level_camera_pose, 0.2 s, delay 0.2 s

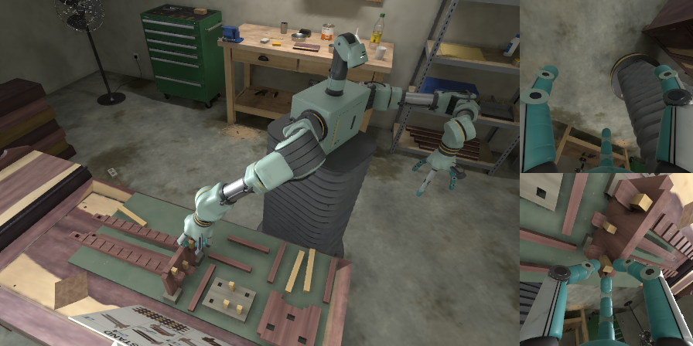R -199 791 544, -35 93 14, -86 -38 35, 23, tips 0 -19 146, 17 10 147, -17 9 146. L 666 740 788, 0 100 0, -72 0 -70, 142, tips 0 82 147, 71 -41 147, -71 -41 147. Base. Camera 969, 2 67 74, 100 -3 0
R450698386465593514414462535023t500500500i500500500m500500500 L666685447500600500428500430142t500500500i500500500m500500500 B500500500

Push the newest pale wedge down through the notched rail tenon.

R446693388458589516417455532023i500500499 L667685447
